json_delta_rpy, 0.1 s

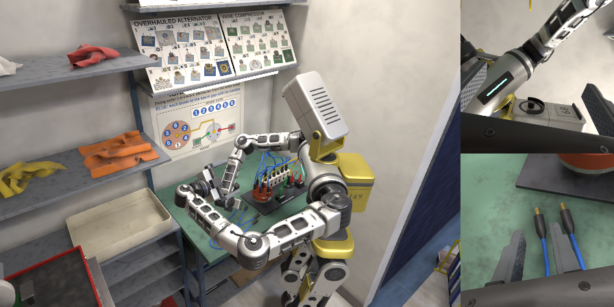R 369 -229 55, -29 -69 -67, -92 38 0, 29. L 388 37 413, -69 -71 -13, 41 -53 74, 110. Base. Camera 342 911 1043, 4 -86 -52, -100 -5 -1

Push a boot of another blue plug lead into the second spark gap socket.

{"right": {"position": {"x": -3.3, "y": -6.8, "z": -9.4}, "rotation": {"roll": 0.3, "pitch": 0.0, "yaw": 0.4}}}
